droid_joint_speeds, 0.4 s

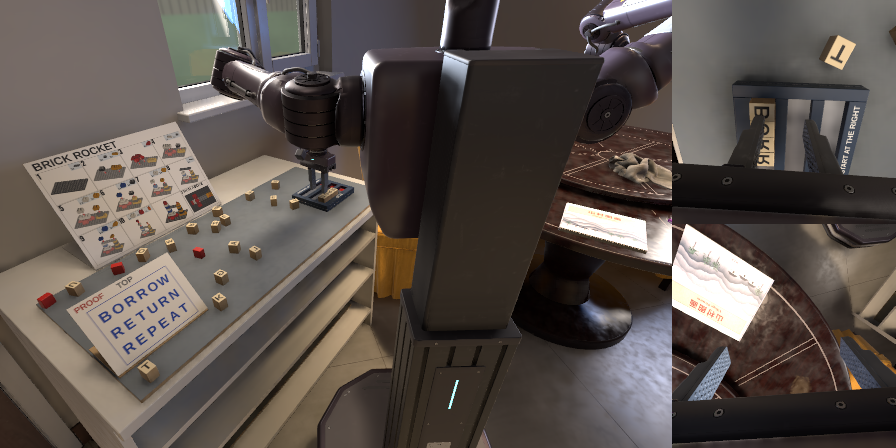R joints -4 130 -4 106 -69 35 112, 399 -467 278, 0 0 -100, 0 100 0, 110. L joints 98 39 -117 86 -68 7 99, 530 236 71, 0 0 -100, 62 78 1, 38. Torso joints 692. Base. Camera -506 201 582, 84 -2 -53, -3 -100 -1

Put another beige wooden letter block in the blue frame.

[-0.01, 0.00, 0.00, -0.01, 0.01, 0.00, 0.00, 0.00, 0.13, 0.69, -0.13, 0.42, 0.00, -0.14, -0.64, 0.66, 0.002, 0.000, 0.000, 0.000]
